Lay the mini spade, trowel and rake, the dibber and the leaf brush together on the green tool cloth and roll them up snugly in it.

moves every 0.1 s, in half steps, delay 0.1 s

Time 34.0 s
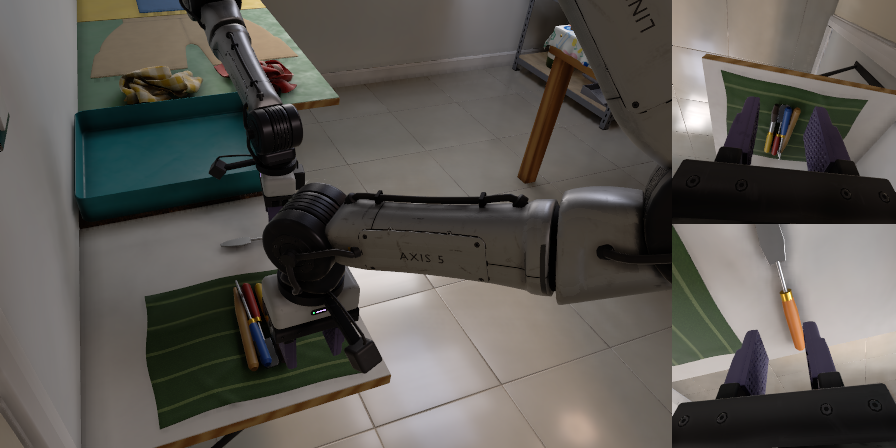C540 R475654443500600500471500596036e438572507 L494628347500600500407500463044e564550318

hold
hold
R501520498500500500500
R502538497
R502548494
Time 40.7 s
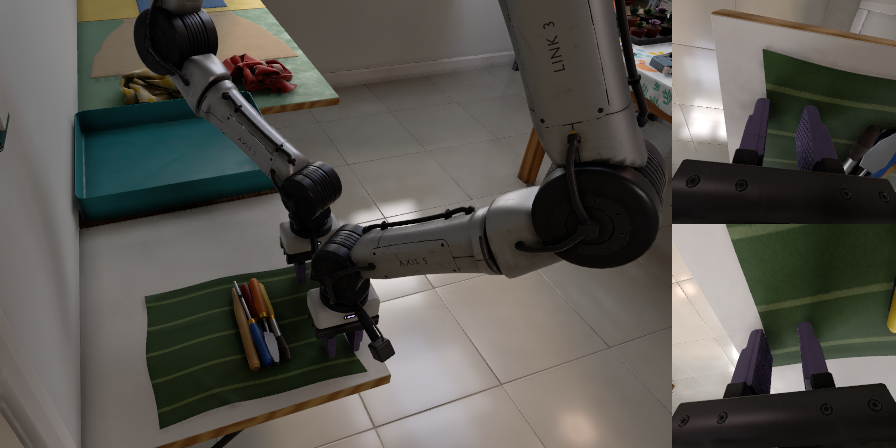C540 R492667416500600500406500467028e436580459 L505667379500600500406500467028e559568347

R502508501
R500504500500500500493 L499506502500500500492
R497504500 L497506500
R496504499500500500490 L496506499500500500490
R492504497 L493506500500500500490
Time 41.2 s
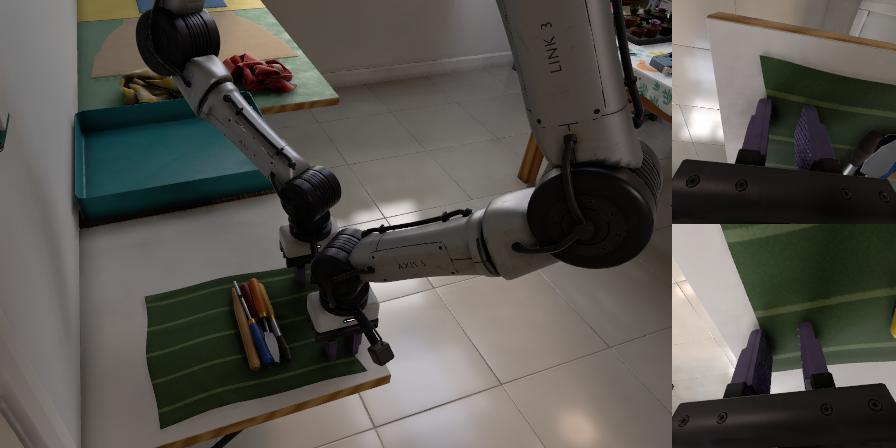C540 R491668416501600500406501467023e436580459 L505668378500600500406500467019e558569347

R491504498500500500490 L492506497500500500490
R490504500500500500491 L490506497
R488504499500500500493 L492506497500500500495
R488504499 L488506496500500500495
R488504499
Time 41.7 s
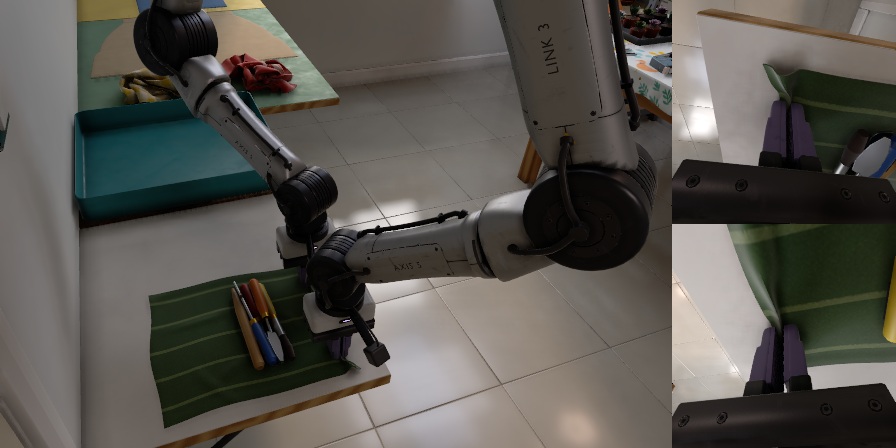C540 R490668415501600500406501467006e435579459 L503668378501600500406501466002e557569347

R488504499 L491506495
hold
L492506497
hold
hold
R486488499e482496497 L486488495
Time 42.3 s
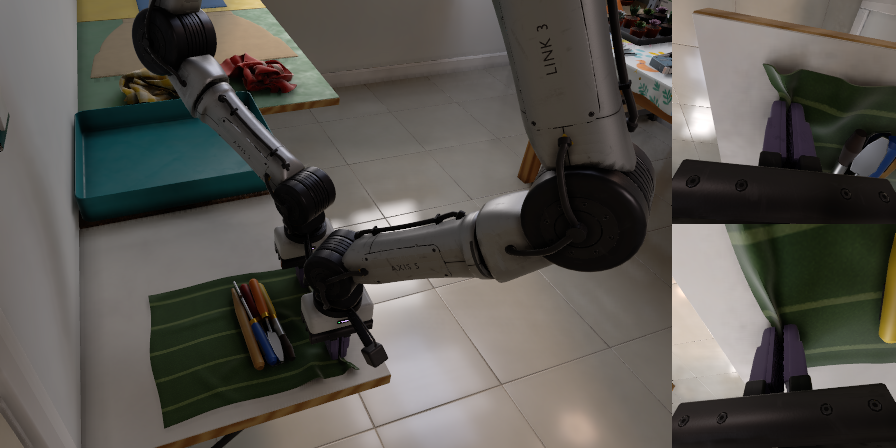C540 R490668415501600500406501467006e435579459 L503668378501600501406501467002e557569347

R476468495 L476470492
R467450490501500496495 L467452487501500496500
R464442488505500486500 L464442488505500486500
R452446483509500479500 L452446483509500479500
R440456479509500475500 L442456481509500475500
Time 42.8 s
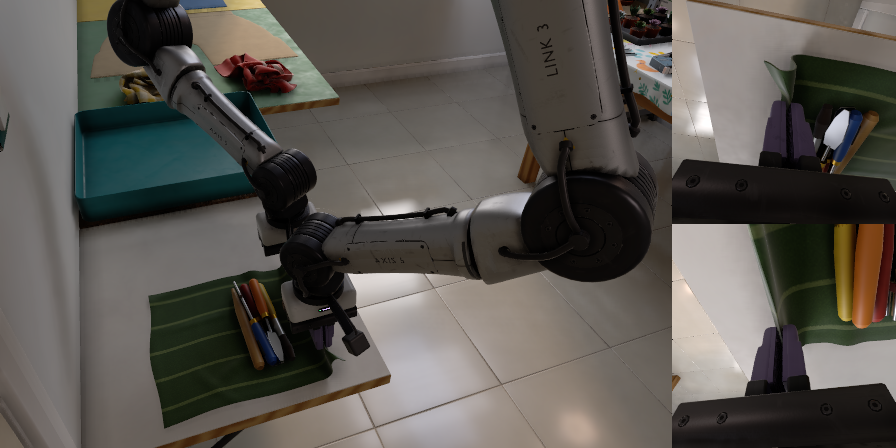C540 R481656412509600503406510467003e421576460 L494656375509600503406510467002e553569341

R437472480510500470500 L437472480510500470500
R439488481512500469500e440472489 L440488479510500467500
R443502479512500469500 L443502479510500467500
R446512481512500469500 L446512481512500469500
R458520486510500467500 L458518486512500469500
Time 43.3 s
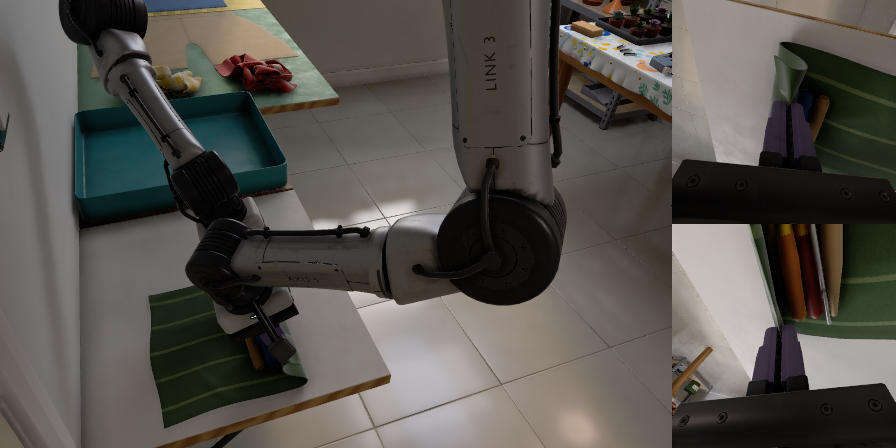C540 R466654407536592513413538469002e408570458 L479654369536592513413538469002e532575340

R467522487510500467500 L467522490512500469500
R477524490508500473500 L476524492508500473500
R485524493506500482500 L482524494506500482500
R493516500503500490500 L492516497503500490500
L498506499
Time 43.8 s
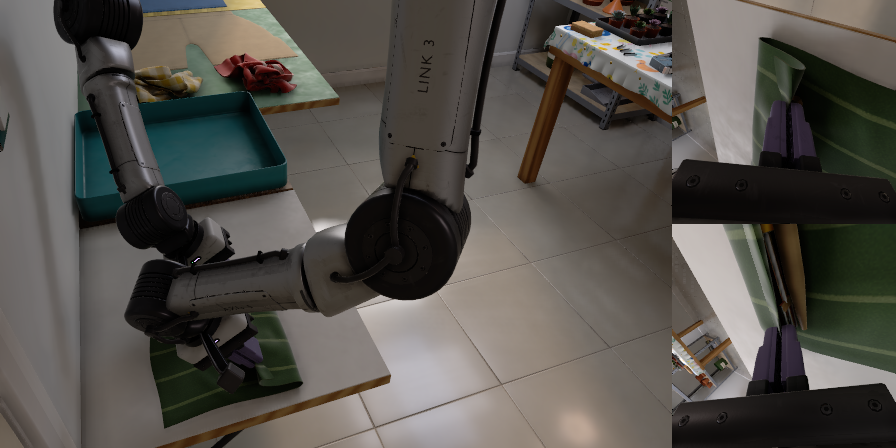C540 R460659405554582519423557473002e409570454 L473659367554582519423557472002e516578344

hold
hold
hold
hold
hold
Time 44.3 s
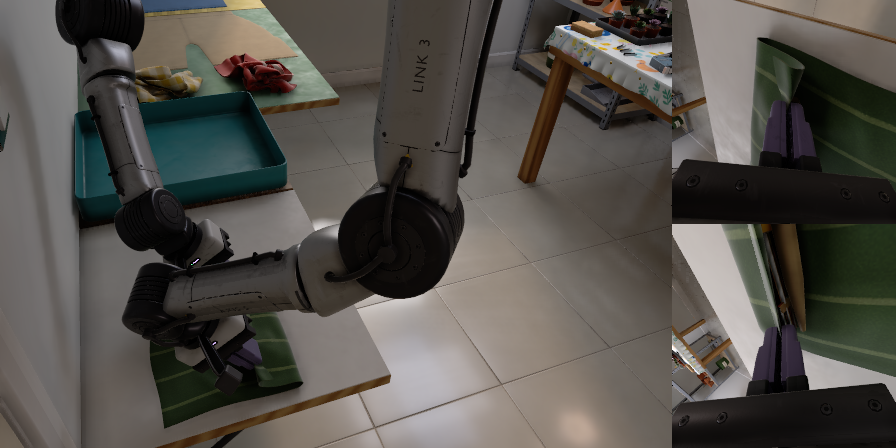C540 R460659405554582519423557472002e409570455 L473659367554582519423557472002e516578344

R498498499500500500515 L498498499500500500509
R497496498500500500510 L498494499
R496492499 L496492499
R496490499 L496492499
R494490498 L494490498
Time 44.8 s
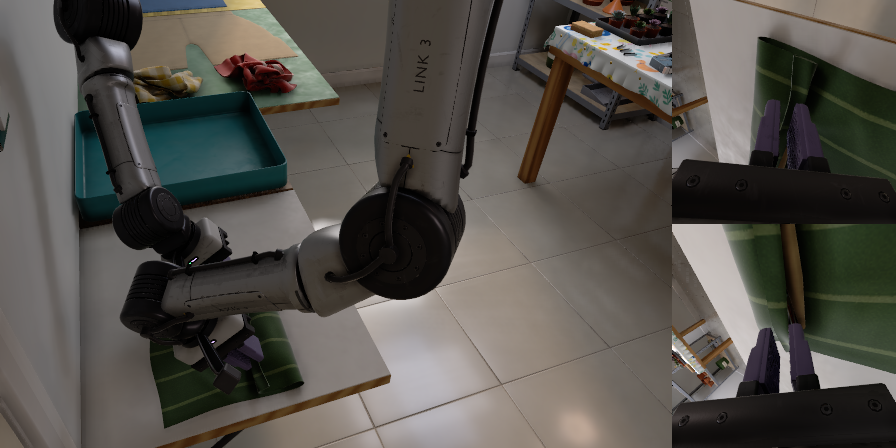C540 R459658405554582519423557472017e408569455 L473658367554582519423557472011e516577343

R492490497 L492488497
R484482495 L485480493
R475474493502500501516 L476474492500500503516
R461478488497500510500 L463478486497500510500
R457488484493500520500 L456490482493500520500
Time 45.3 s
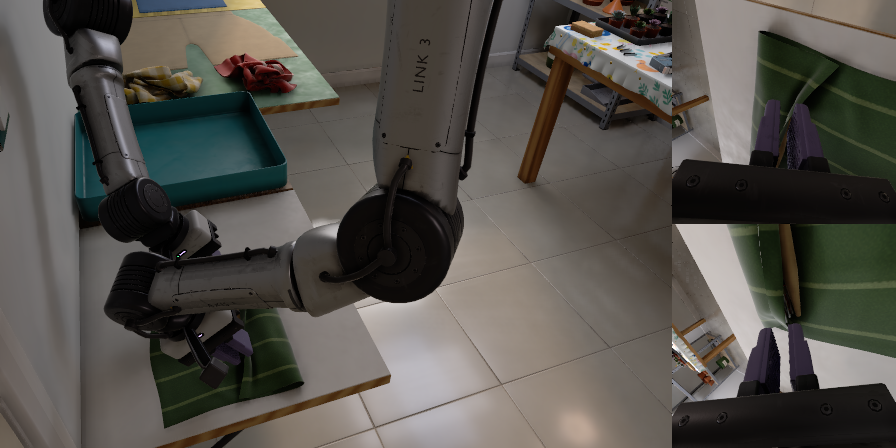C540 R454653403552584518421555472012e403567456 L467653365551584518421555472013e515577341

R450500487491500528500e472482496 L450502479491500528500
R447508487490500533500e476484495 L449508478490500533500
R447510484489500534500e481486495 L447510477489500534500
R447510484487500533500 L449510478486500535500
R444510485486500535500 L449510478486500535500
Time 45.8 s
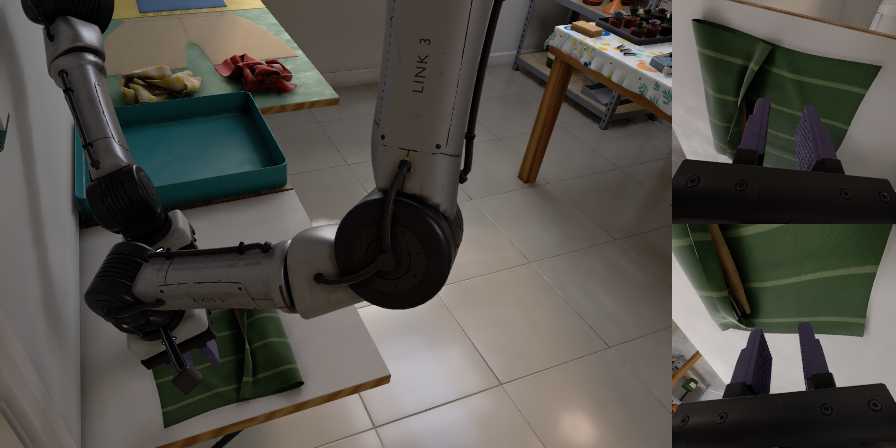C540 R440654399526596509409528468028e398563455 L454655359526596509409527468027e515576339

R445510486489500534500 L449508478489500534500
R450508487490500533500 L451508478490500533500
R454506487490500530500 L457506480490500530500
R470504492494500518500 L473504489494500518500
hold
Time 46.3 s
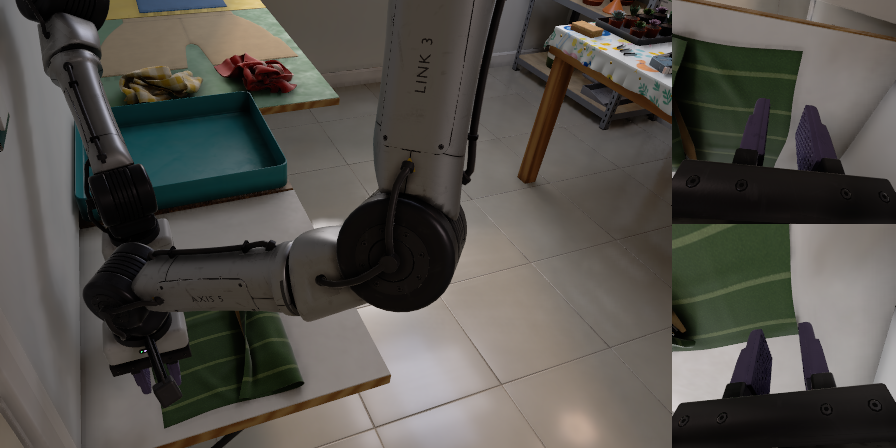C540 R428656396500600500406500467028e397563455 L443656354500600500406501466027e515576338

hold
hold
R503516502 L506516502
R508532503 L509532505
R512542504 L514544505
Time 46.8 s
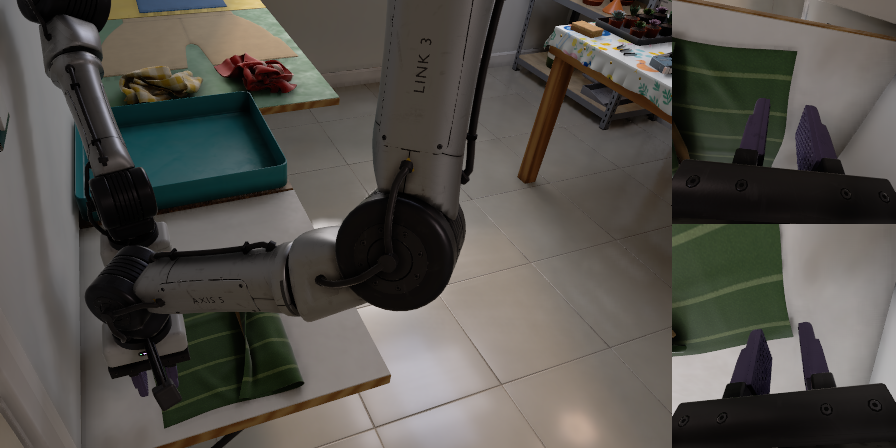C540 R428660396500600500406500467028e399564454 L443660355500600500406500466027e515576339

R512542504499500502500 L512544504499500502500
R506534502 L509534502
R504524501 L503522502
R498516499 L500516500
R498512499 L498512499
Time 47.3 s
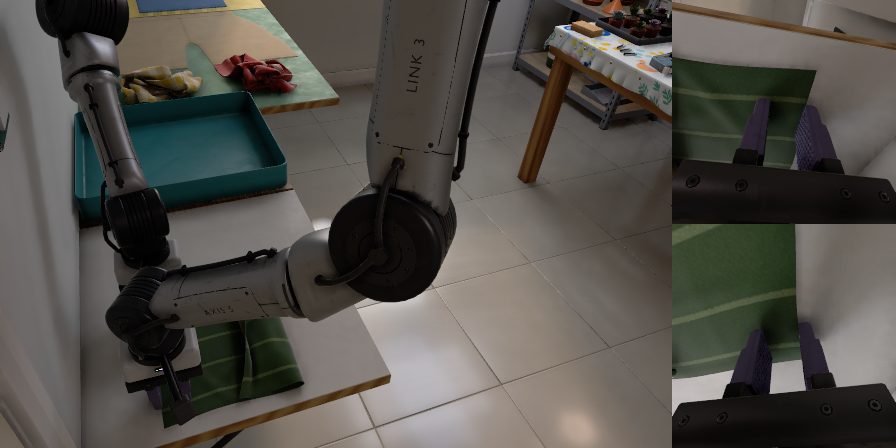C540 R430668396499600500406499467028e405567452 L445668355499600500406499466027e513577342

R502508501 L502508501
R502504501500500500492 L503506500500500500493
R503504502 L504506501
R508504503500500500490 L506506502500500500490
R508504503500500500490 L510506503
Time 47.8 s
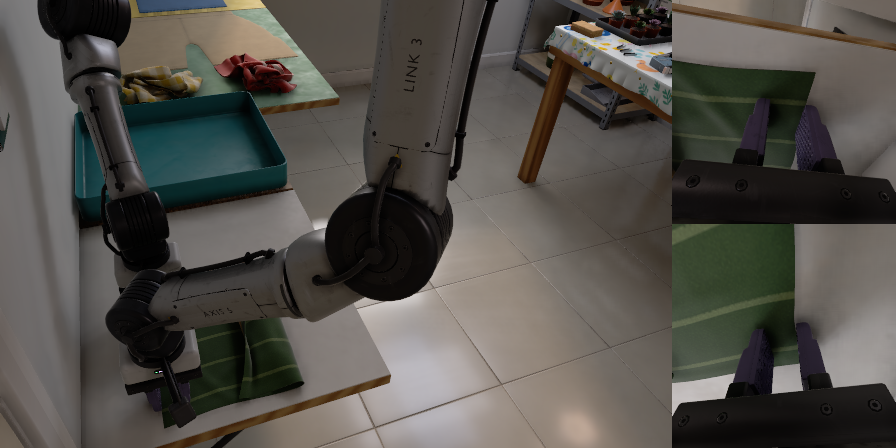C540 R430668396499600500406499467019e405567452 L445668355499600500406499466027e513577343

R508504503500500500491 L512506504
R509504505 L510506503500500500490
R509504505500500500495e501498496 L512506504500500500491
R511504506500500500495 L513506503500500500494
R511504506 L513506503
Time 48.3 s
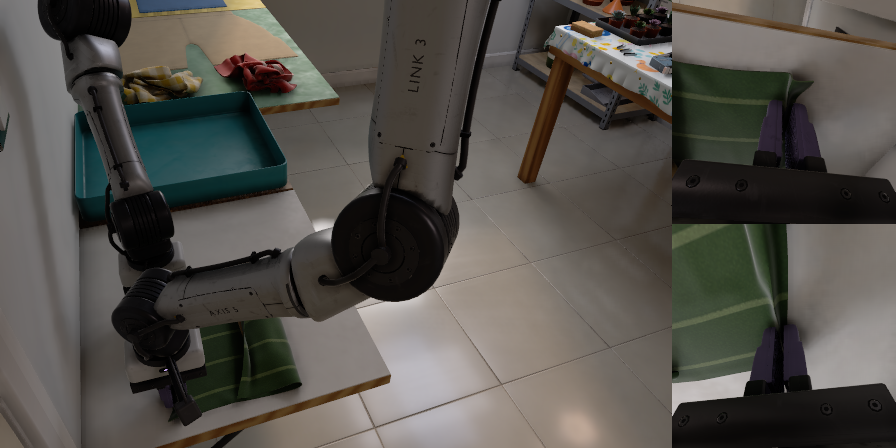C540 R431668397499600500406499467003e405567452 L447668356499600500406499466003e515577343

hold
L510506503500500497500
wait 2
R505504504
hold
R506502505 L509504502
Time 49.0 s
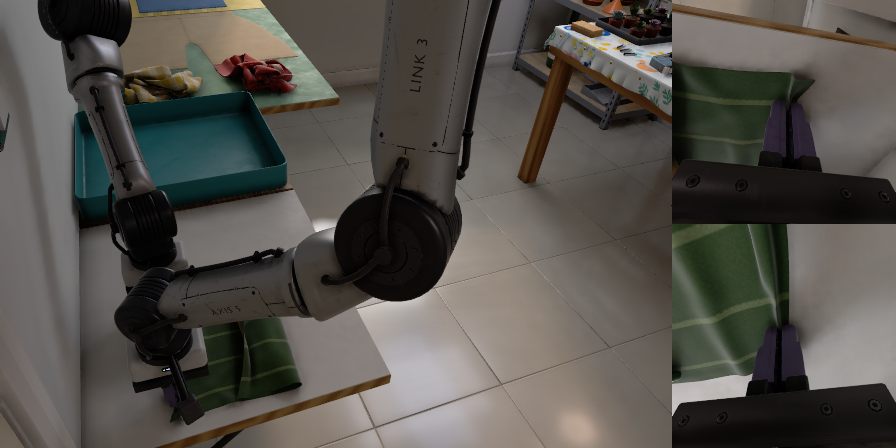C540 R432668397499600500406499467003e406567452 L447668356499600499406499466003e515577343

R512486507 L515488504
R518464509 L521468506
R525442509 L527446508500500500500
R531432512499500504500 L533434510499500504500e563490483
R545434514497500508500 L543434516497500508500
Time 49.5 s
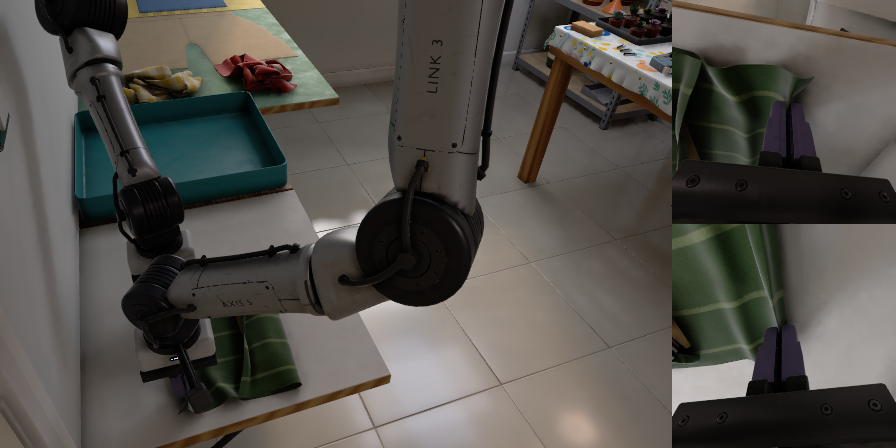C540 R437659399499600500406499467003e401566456 L451660357499600500406499467003e524576339

R551440519497500510500 L552440517497500510500
R557448521495500514500 L557448518495500514500
R564458522495500516500e522514504 L563458520495500516500
R573474526494500518500e535522497 L571474526494500518500
R575488524494500518500 L575490524494500518500
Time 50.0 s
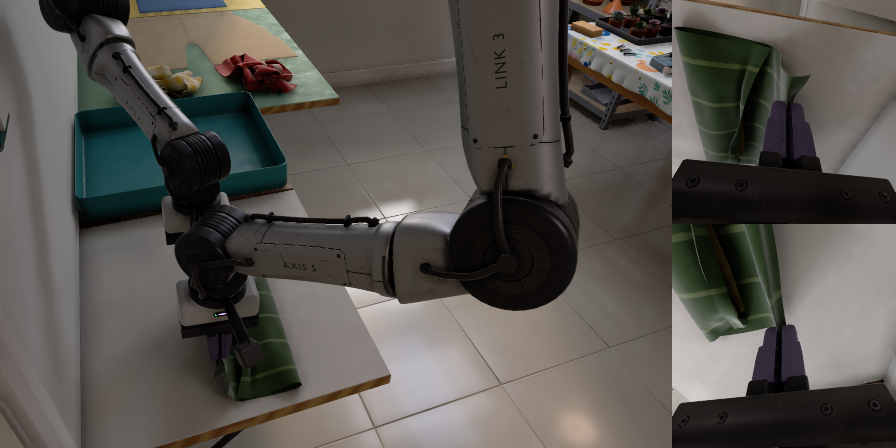C540 R451646404487599495407486467003e405568459 L466646363487599496407486467003e545571337

R576506526494500518500 L573506526494500518500
R572522525495500519500 L570522524493500520500
R566538523494500521500 L563538520493500520500
R558550519493500520500 L555550520493500520500
R547562518494500518500e573522488 L543560516494500518500
